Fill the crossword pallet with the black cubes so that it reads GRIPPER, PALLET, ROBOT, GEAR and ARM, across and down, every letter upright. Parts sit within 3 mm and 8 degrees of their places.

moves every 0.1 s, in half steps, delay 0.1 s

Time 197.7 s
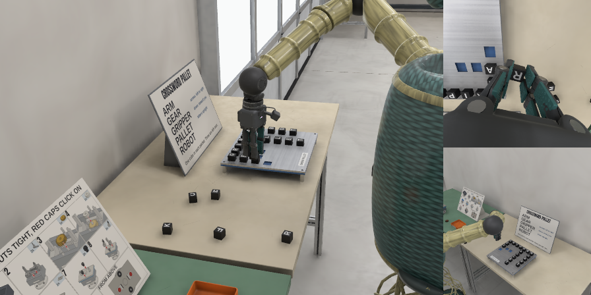C525 R522677615499600499446499416024e617571672

R539532546501470498500
R523534528501476498500
R512530516500484500500
R504522505500492500500
R502514501
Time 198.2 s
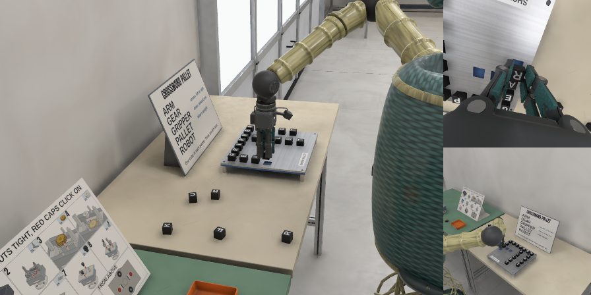C525 R531685627500600499467499406024e629578678

R501508498
hold
hold
R500500500
hold
hold
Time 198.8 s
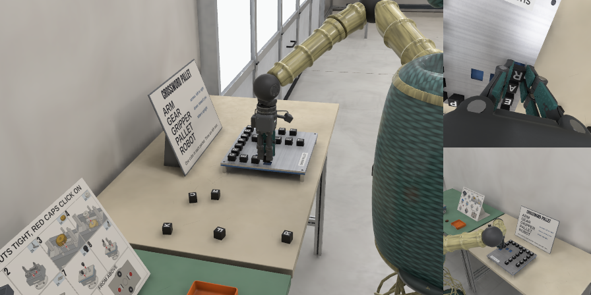C525 R532687627500600500468500405024e628578678

R501504498
R503508499
R503512499
R500512500
R500512500
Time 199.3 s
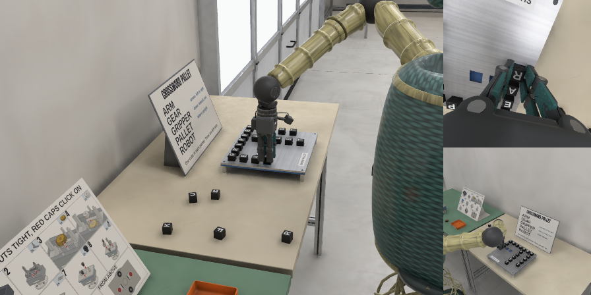C525 R532689627500600500468500405024e628579678

R498510499
hold
hold
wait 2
R501502498500500500518
Re503510504
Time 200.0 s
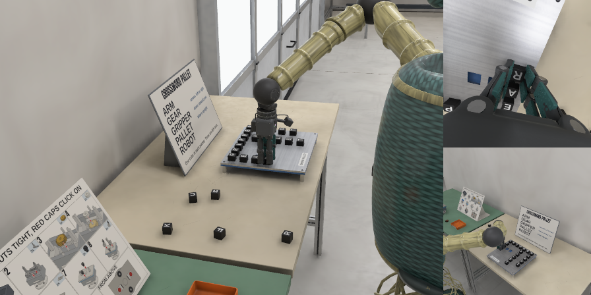C525 R532691627500600500468500405024e627579678

R500500500
hold
R500490500
R499476497
R500456491502502501500
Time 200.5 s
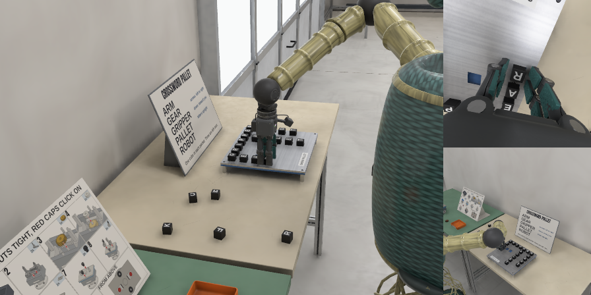C525 R532690627500600500468500405042e628580679

R502436483500508500500
R503438461500520500500e502466488
R503460431500536500500e475468482
R504484404501548498500e450464475
R506496387499554497500
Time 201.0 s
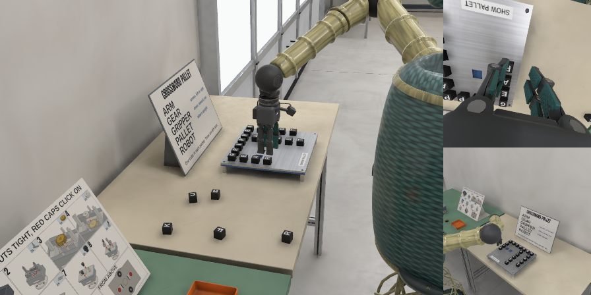C525 R533677618499600500454500411042e628572676

R506498378498554499500
R507498377498554499500e415458455
R508500375498554499500e410462447
R507502377498554499500e408460439
R507500377498554499500e406458429
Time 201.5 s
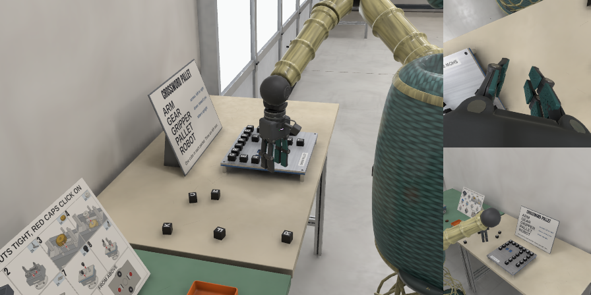C525 R534676586500600501416500445042e606560663

R508500375497556501500e406458420
R507504377497556501500e406462413
R506510378498554499500e404468403
R505524385498554499500e404476399
R504540395498554499500e407488398
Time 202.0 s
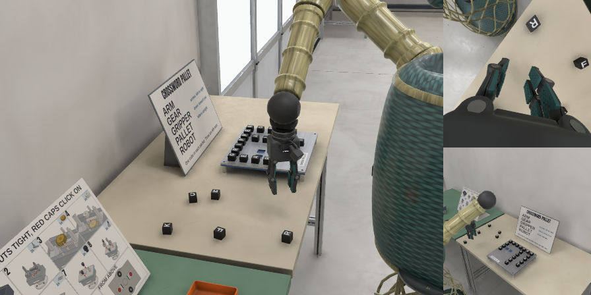C525 R536678553500600501400500494042e580549640

R505550414497554501500e418498406
R503552438497552501500e433506421
R502546462497542501500
R501536480498528499500
R500524491498514499500
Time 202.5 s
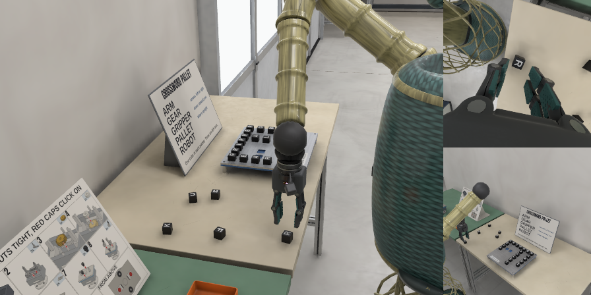C525 R537690533500600501409500541042e559548616

R501514498
R500506500
hold
hold
R495508497
